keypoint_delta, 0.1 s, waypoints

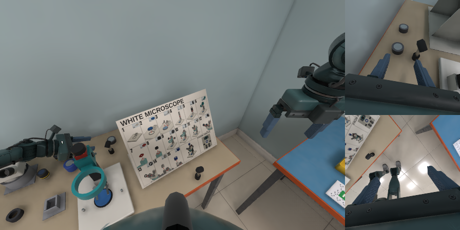R 305 283 249, -1 100 0, 100 1 -2, 110. L -387 538 406, 67 52 54, 59 8 -80, 56. Base. Camera 613, 0 66 75, 100 0 0

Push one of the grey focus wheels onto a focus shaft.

R500500501501501499501499499 L508530508503482522488493511 B500500500
